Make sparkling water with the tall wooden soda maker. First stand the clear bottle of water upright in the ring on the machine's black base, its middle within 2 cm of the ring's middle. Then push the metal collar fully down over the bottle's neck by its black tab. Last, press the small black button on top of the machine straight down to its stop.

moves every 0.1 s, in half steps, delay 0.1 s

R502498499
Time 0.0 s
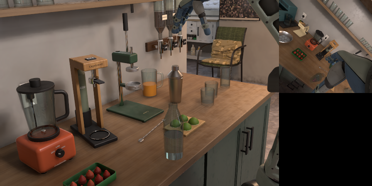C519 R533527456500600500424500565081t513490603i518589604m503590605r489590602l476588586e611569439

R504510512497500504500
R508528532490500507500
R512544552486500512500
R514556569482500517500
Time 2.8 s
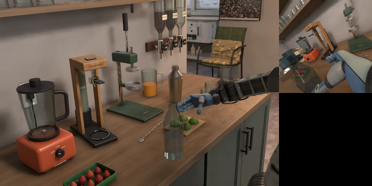C519 R543617531437534430426500567081t513490603i518589604m503590605r489590602l476588586e639570459

hold
hold
R501498497
R500496496
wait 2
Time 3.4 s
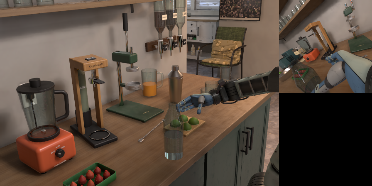C519 R543617530437534430426500567081t513490603i518589604m503590605r489590602l476588586e639570458

R498500496
R489508483
R477516469
R465522455
R458528450
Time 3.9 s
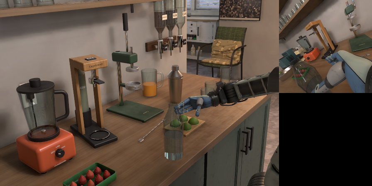C519 R539619526437534430426500567081t513490603i518589604m503590605r489590602l476588586e641570457

R463526456
R470520464500502500500
R474516468
R474518468
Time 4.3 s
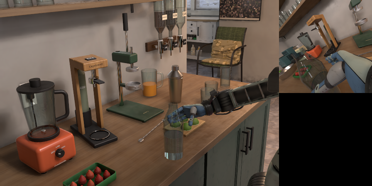C519 R532625517436534431426500568081t513490603i518589604m503590605r489590602l476588586e641571457

R476516472
R481514476
R490508485
hold
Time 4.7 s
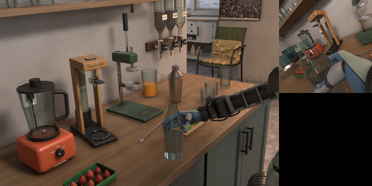C519 R527628512436534431426500568081t513490603i518589604m503590605r489590602l476588586e641570458

hold
Rt500504501m500496500r500496500l500497502
Rm500495500r500495500
Rm500495500r500495500l500497502
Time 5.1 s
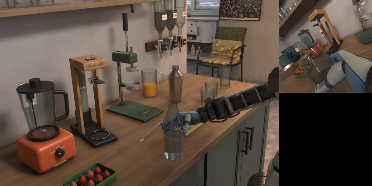C519 R527628512436534431426500568081t513492604i518590604m503588605r490588602l476586587e641570458

Rt500506500m500495500r500495500l500496502
Rt500506500m500495500r500495500
Rt500505500m500499500r500495500l500497502
Rt500505501i500496501m500498500r500499500l500499500
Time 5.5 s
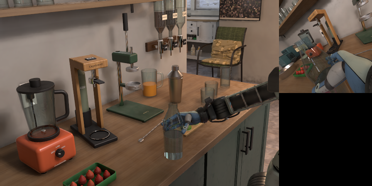C519 R527628512436534431426500568077t513497604i518590604m503583605r490582602l476582589e641570458

Rt500517502i500490503m500495500r500498500
Rt501529500i500485504m500491500r500496500
Rt501532498i500486503m500490500r500495501
Rt501532497i499485503m500489500r500494501l500502499
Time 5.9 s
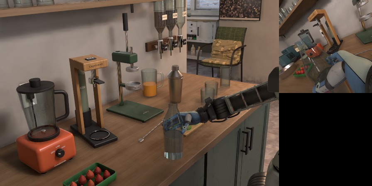C519 R527628512436534431426500568073t513499605i518587605m503583605r489581602l477579590e641570458

hold
Ri500487503r500495500
Rt501532498
hold
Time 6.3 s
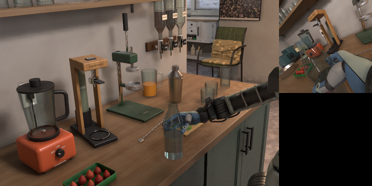C519 R527628512436534431426500568072t513499604i518586605m503582605r489580602l477578590e641570458

hold
Re515504515
Re531508529
Re539512536
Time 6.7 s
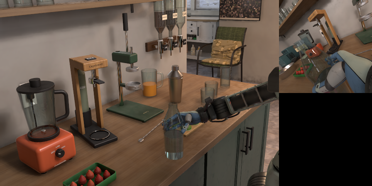C519 R527628512436534431426500568073t513498604i518586605m503582605r489580602l477579590e645571461

Re540514537
Re539514540
Ri499488503e540516542
Re541518544
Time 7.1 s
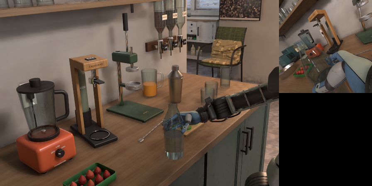C519 R527628512436534431426500568073t513498604i518586605m503581605r489580602l477579590e653575469

Re541520546
Re540522549
Re539524552
Re537526553
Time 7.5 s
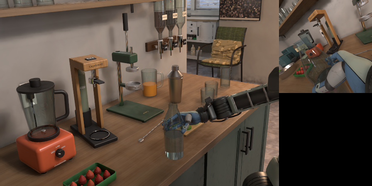C519 R527628512436534431426500568073t513498604i518586605m503581605r489580602l477579590e662579479

Re535528554
Re534528555
Re531530554
Re527530551
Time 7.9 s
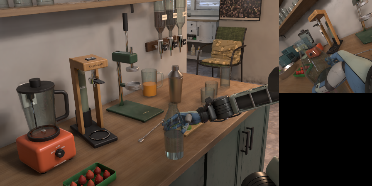C519 R527628512436534431426500568073t513498604i518586605m503581605r489580602l477580590e670586491

Rt499534497r501497501e525530550
Re521528548
Ri499489502r501496501e519528544
Re515526542
